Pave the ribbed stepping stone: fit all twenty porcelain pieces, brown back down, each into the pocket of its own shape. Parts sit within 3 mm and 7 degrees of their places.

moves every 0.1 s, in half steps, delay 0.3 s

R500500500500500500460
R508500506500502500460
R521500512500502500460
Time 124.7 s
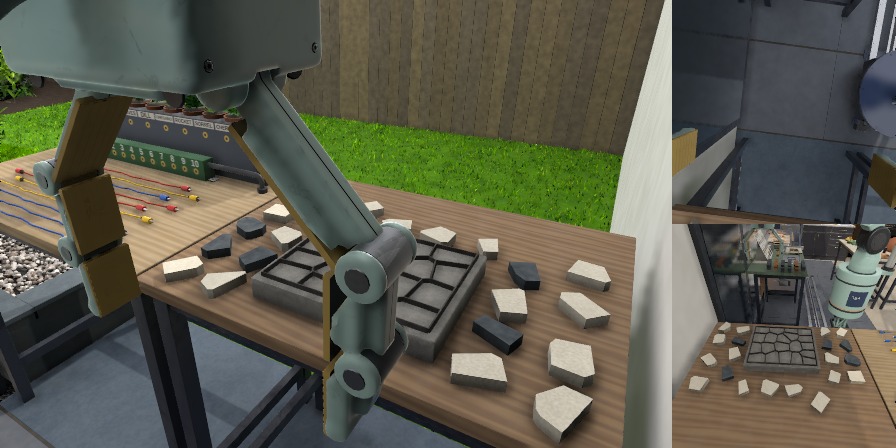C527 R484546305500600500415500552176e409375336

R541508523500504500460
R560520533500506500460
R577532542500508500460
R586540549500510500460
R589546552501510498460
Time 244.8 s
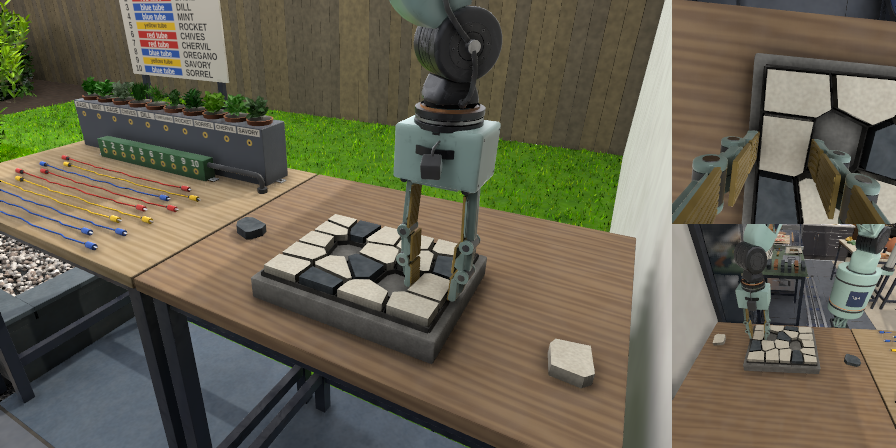C527 R539596403500600500417500555059e463421391

R566476453502490501500
R583504441502488501500
R593526436500488500500
R592534438498486499500
R589540438500486497500
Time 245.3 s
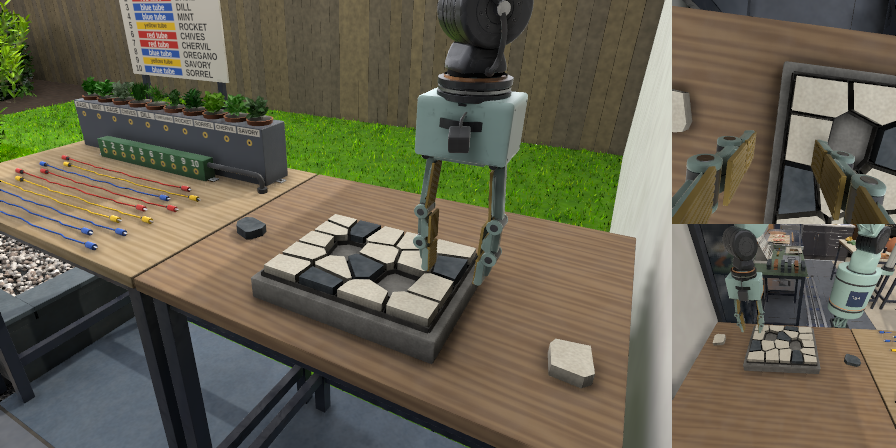C527 R550586396500600500414500550066e466423384

R587546440500488497500
R576544448499490494500
R561540457499492494500
R542532470499494494500
R528524481
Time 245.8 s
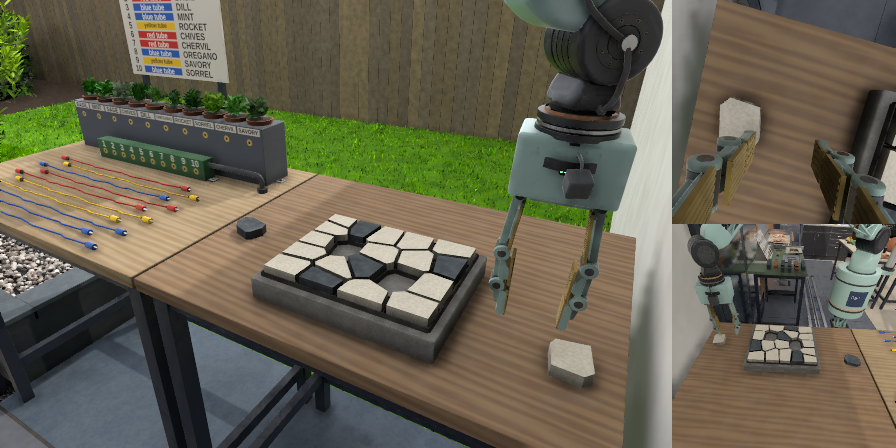C527 R573596380497600501408497540066e480446374

R512512492497498495500
hold
R500502500500500497500
hold
hold
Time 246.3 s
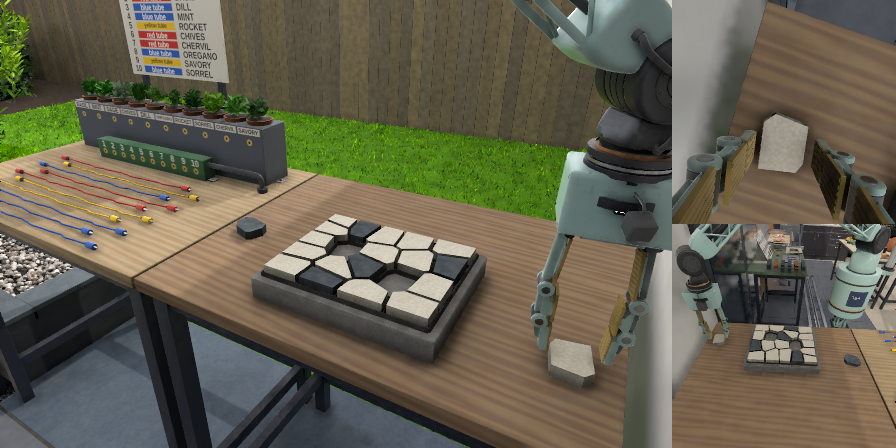C527 R582602374499600500407499536066e483453372

R497508500
R497518500
R499520502
R500512500
R500504500
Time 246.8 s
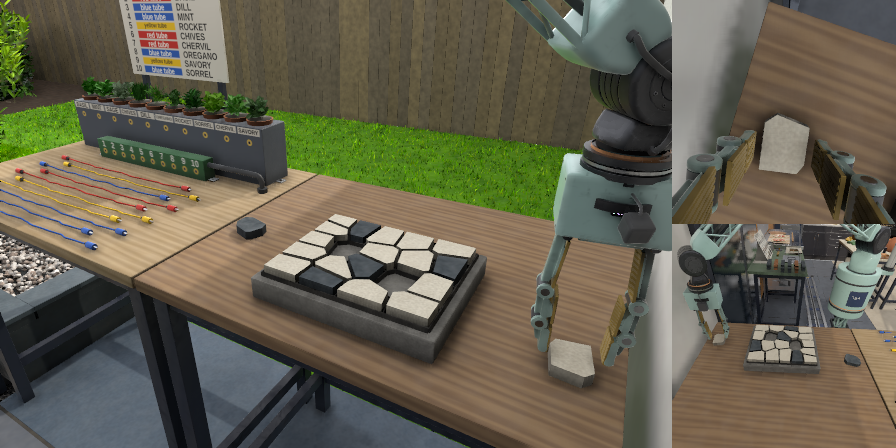C527 R581603374500600500407500536066e483454372

R500502500
R500500500500500500477
hold
hold
hold
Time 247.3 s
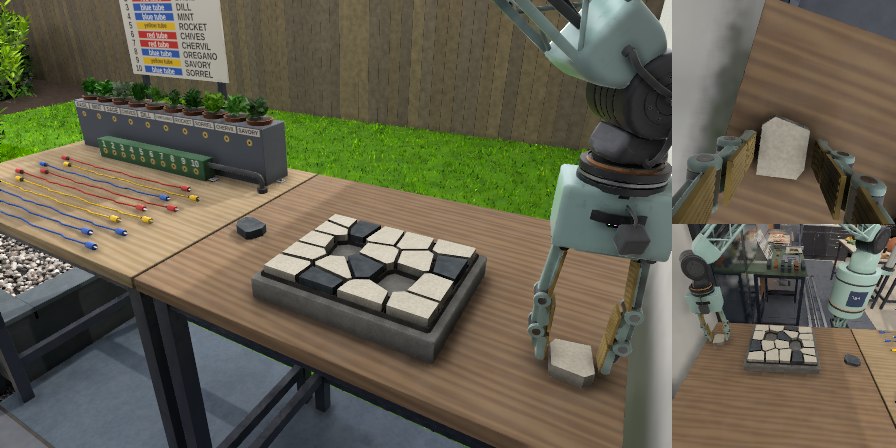C527 R581606374500600500407500536066e484455372

hold
hold
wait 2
R496488502
R491472505500502500500
R473454517500504500500
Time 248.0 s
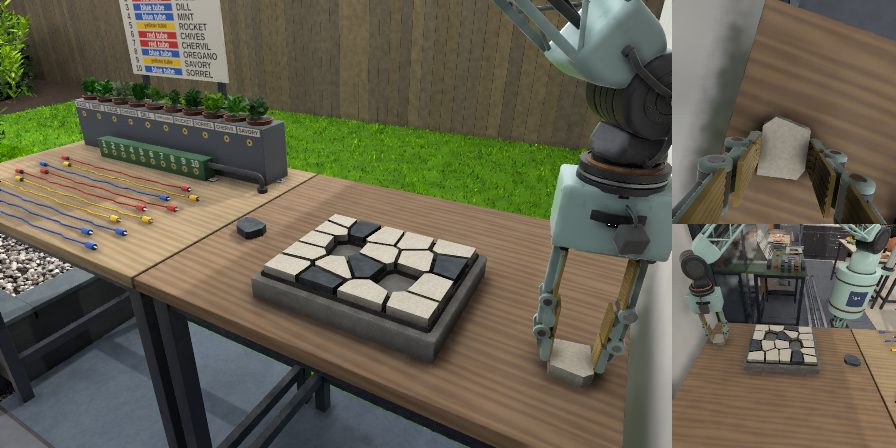C527 R581605374500600500407500536052e484455372

R453446529500506500500
R432448543499508502500
R417454551500512503500
R409464558499512504500
R407470558501512506500
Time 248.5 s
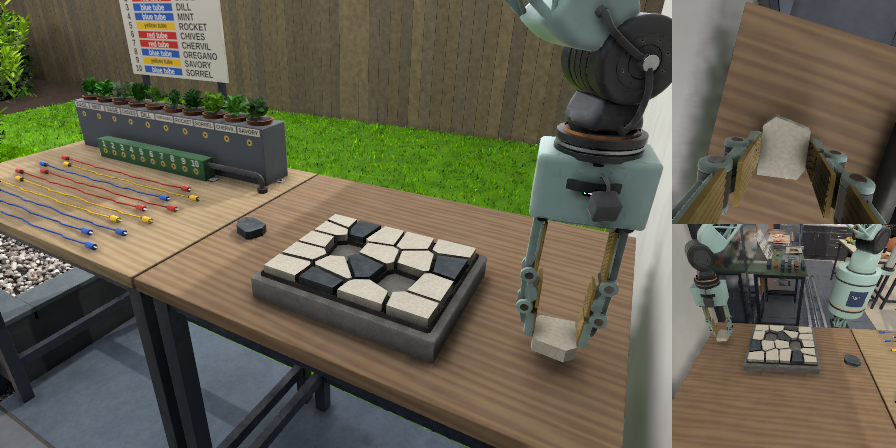C527 R572595380502600500408502540052e476439375

R405478560501512506500
R405482557502514507500
R404486559502514507500
R407492558501512506500
R418498554501510506500
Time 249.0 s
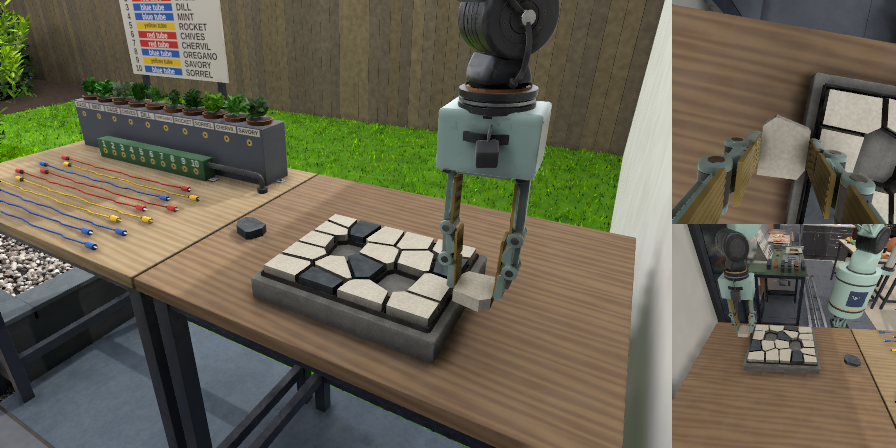C527 R546587396502600500414502551052e462419385

R431502544501510506500
R453508529
R473512517502504504500
R489510507
hold
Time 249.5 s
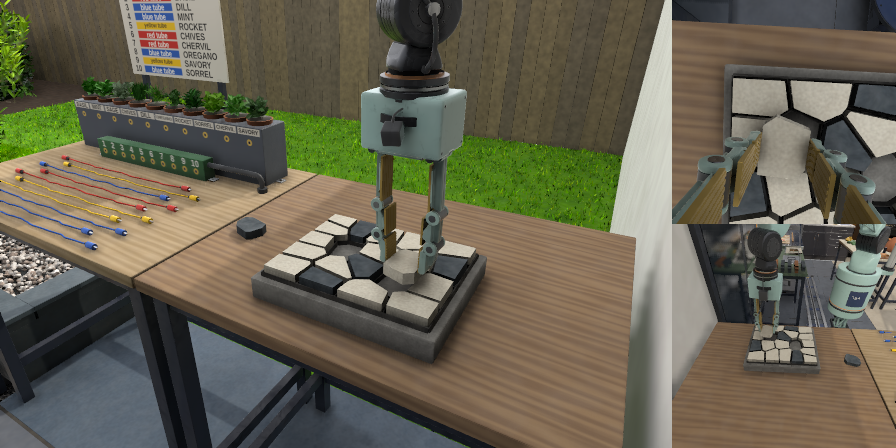C527 R526587409501600500419501559052e454410394

hold
hold
R500514500
R500526500
R500526500
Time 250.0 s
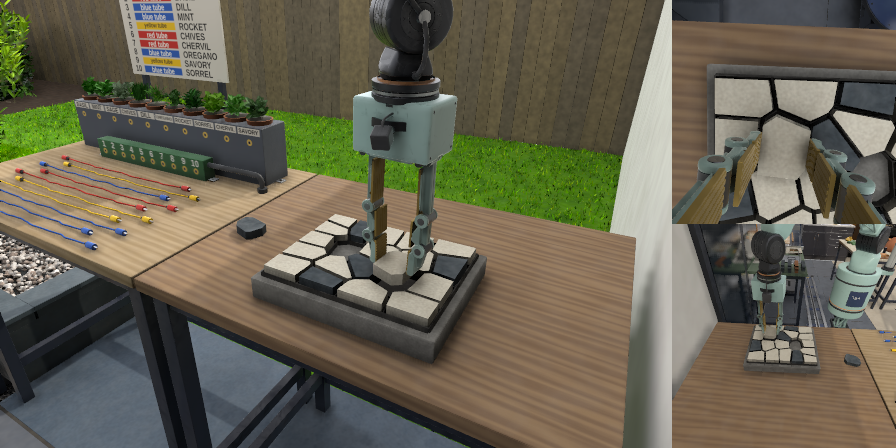C527 R524588409499600501420499560052e454410394

R500514500500500500510
R501506498501500498507
hold
hold
hold
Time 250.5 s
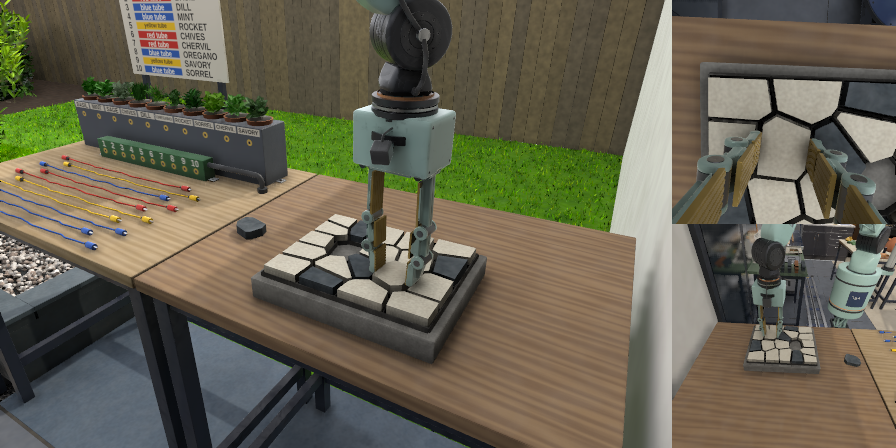C527 R525594409499600501420499560060e457414394

hold
R494486508500498500522
R485472516
R464466535
R444474553
R428486570
